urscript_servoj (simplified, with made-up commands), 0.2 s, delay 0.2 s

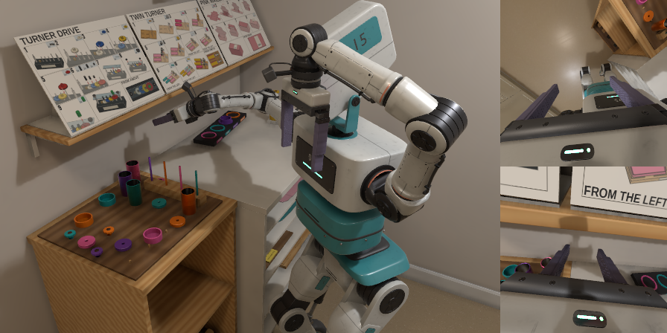R joints 110 100 -96 124 32 -88 -105, 419 -642 245, 49 -76 -43, -84 -54 0, 68. L joints 162 29 -108 91 -27 110 -117, 275 132 425, 0 0 -100, 0 -100 0, 128. Torso joints 317. Base. Camera 755 893 876, -37 -80 -48, -91 42 0
right: servoj([1.9208, 1.7456, -1.6798, 2.1621, 0.5527, -1.5416, -1.8396])
right: rq_move(119)
left: servoj([2.8311, 0.5075, -1.8796, 1.5853, -0.4763, 1.9123, -2.0414])
left: rq_move(0)
set_torso([0.317])
set_base([0.000, 0.000, 0.0000])

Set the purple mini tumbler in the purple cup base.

right: servoj([1.8251, 1.4387, -1.7066, 2.0082, 0.5005, -1.5697, -1.6691])
left: servoj([2.8305, 0.5082, -1.8800, 1.5863, -0.4761, 1.9117, -2.0413])
set_base([0.000, 0.000, -0.0001])
